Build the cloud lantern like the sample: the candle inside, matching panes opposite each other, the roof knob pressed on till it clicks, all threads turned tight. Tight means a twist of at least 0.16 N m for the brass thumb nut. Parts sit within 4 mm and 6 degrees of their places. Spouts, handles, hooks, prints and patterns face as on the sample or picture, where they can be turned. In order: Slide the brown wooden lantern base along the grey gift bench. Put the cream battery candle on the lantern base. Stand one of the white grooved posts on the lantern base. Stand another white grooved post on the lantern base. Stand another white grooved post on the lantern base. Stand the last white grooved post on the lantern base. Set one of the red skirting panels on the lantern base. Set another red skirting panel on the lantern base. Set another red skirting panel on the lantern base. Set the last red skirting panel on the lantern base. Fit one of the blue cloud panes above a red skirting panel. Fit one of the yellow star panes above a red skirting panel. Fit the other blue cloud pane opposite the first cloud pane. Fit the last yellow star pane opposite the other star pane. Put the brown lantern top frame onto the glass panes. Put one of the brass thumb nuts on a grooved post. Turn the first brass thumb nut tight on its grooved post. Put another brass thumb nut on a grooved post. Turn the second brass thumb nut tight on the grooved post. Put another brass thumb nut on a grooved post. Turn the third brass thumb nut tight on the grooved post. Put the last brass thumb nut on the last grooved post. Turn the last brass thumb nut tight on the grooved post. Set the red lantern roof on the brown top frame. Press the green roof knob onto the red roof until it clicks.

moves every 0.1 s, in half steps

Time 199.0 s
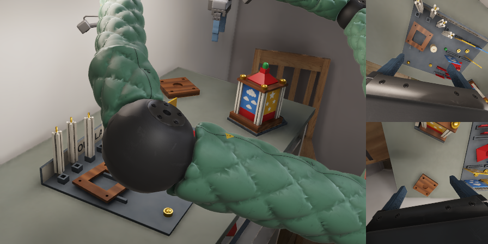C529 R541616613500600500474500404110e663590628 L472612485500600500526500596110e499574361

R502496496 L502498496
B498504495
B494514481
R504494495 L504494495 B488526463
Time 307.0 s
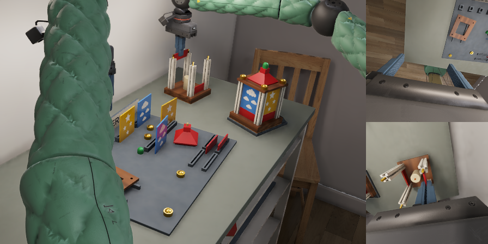C529 R509643632501600501421500561002e627583584 L466597415500600500552500585110e497585300

R504502499495500503500
hold
hold
R502498499
R502504499
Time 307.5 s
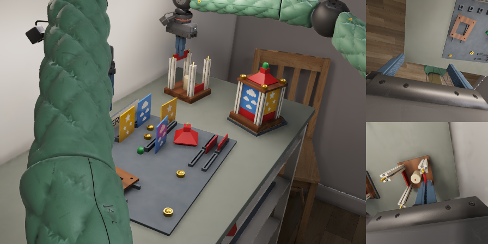C529 R509644632500600500421500561002e628584584 L466597415500600500552500585110e497585300

R502514499
R504530499
R504544499
R504554499
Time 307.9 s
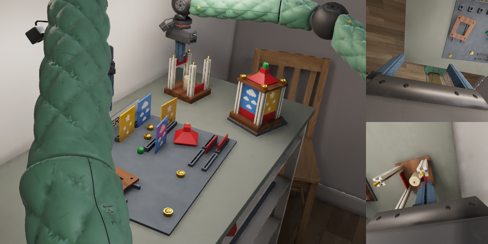C529 R509650632500600500421500561002e628587585 L466597415500600500552500585110e497585300

R502556499e474532498
R502558499e473530496
R503554498
R504546499
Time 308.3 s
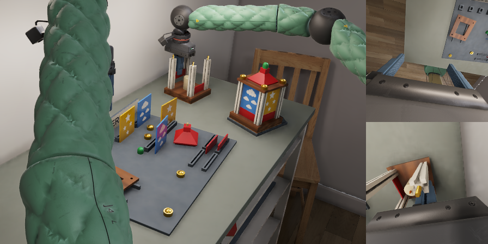C529 R509664632500600500421500561002e628591586 L465597415500600500552500585110e497585300

R502534499
R503524498
R503514498
hold
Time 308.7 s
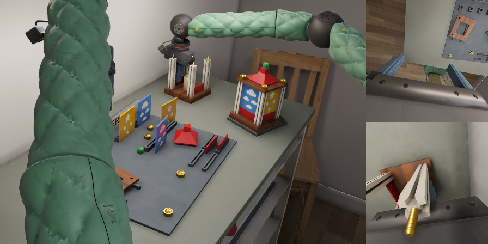C529 R509670632500600500421500561002e628594587 L466597415500600500552500585110e497585300

hold
hold
R503498501500500500513
hold
hold
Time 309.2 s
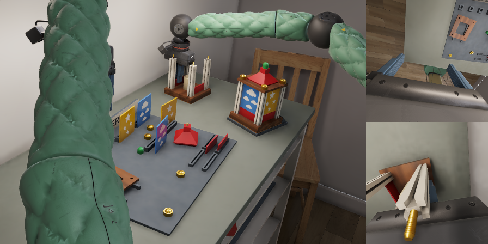C529 R509670632500600500421500561015e628594587 L466597415500600500552500585110e497585300

hold
hold
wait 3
R503488498
R503474498
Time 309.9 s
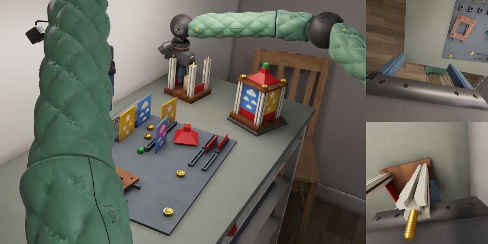C529 R510670632500600500421500561015e628594587 L466597415500600500552500585110e497585300

R503450498
R505428497
R512412489500498500500
R519402482e503464491
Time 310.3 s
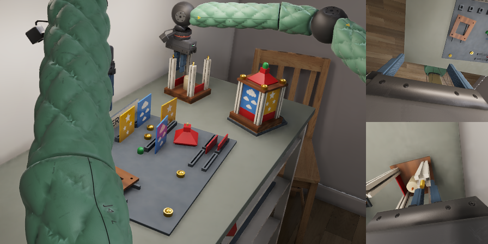C529 R510656631500600500420500561015e630589586 L465597415500600500552500585110e497585300

R532404469500496500500e523460494
R542420452500496500500e534466501
R549438438500496500500e546472503
R555450424497496499500e549476505
